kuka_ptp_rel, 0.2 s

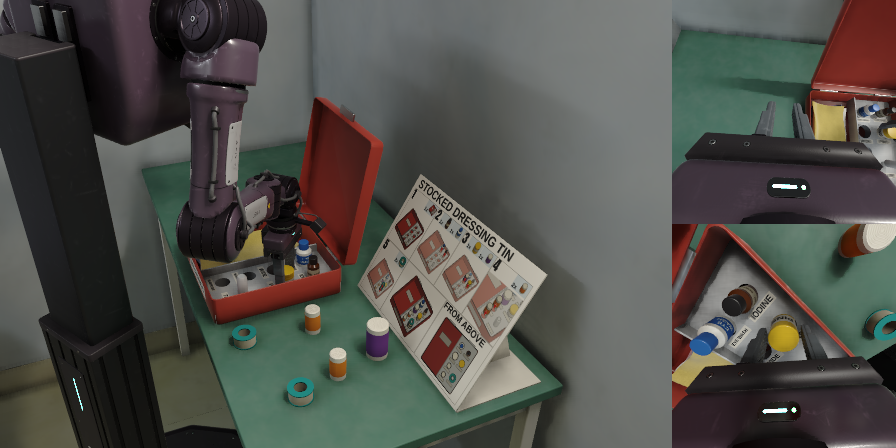R joints -20 7 -26 97 13 -76 85, 299 -106 62, 0 -1 -100, -94 -33 0, 48. L joints -19 42 -1 118 -39 -30 45, 464 220 263, 62 -34 -71, -48 -87 0, 24. Torso joints 945. Base. Camera -543 -898 868, 68 52 -51, 61 -79 0

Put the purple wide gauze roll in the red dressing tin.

R: PTP_REL {A1 -0.41, A2 1.51, A3 -1.19, A4 4.54, A5 1.26, A6 -3.64, A7 0.19}
R: GRIP(61.8)
